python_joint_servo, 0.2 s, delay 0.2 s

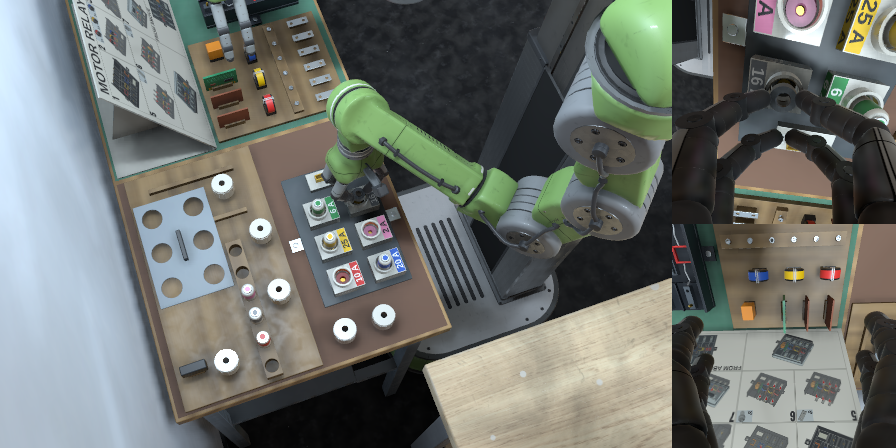R joints 22 -33 88 61 113 156 2, 415 -331 208, 0 0 -100, 0 100 0, 126, tips 18 -74 147, 18 74 147, -18 74 147, -18 -74 147. L joints -47 -17 24 102 126 140 3, 291 -28 56, 0 0 -100, 99 17 0, 18, tips 19 16 146, 18 -18 146, -18 -8 144, -18 9 144. Torso joints 780. Base. Camera 513 488 1261, -13 -35 -93, -94 33 1
right.servo_j([0.376, -0.571, 1.536, 1.059, 1.975, 2.718, 0.029])
right.gripper.move(0.126)
right.move_thumb(0.018, -0.074, 0.147)
right.move_index(0.018, 0.074, 0.147)
right.move_middle(-0.018, 0.074, 0.147)
right.move_ring(-0.018, -0.074, 0.147)
left.servo_j([-0.823, -0.298, 0.424, 1.775, 2.196, 2.444, 0.053])
left.gripper.move(0.018)
left.move_thumb(0.019, 0.016, 0.146)
left.move_index(0.018, -0.018, 0.146)
left.move_middle(-0.018, -0.008, 0.144)
left.move_ring(-0.018, 0.009, 0.144)
torso.move(0.780)
base.move(0.000, 0.000, 0.000)

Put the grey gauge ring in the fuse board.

left.servo_j([-0.822, -0.297, 0.418, 1.775, 2.204, 2.434, 0.061])
left.gripper.move(0.003)
left.move_thumb(0.019, 0.013, 0.145)
left.move_index(0.018, -0.013, 0.145)
left.move_middle(-0.018, -0.008, 0.143)
